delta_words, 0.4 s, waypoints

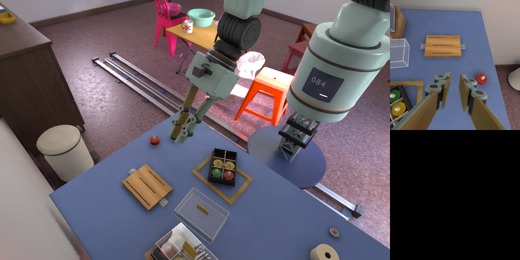R -22 498 459, -44 82 -35, -62 1 79, 22. Camera 588, 4 72 69, 100 -6 0

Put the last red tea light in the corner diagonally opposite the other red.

R left 85 down 12 away 36 cw 3 tipleft 1
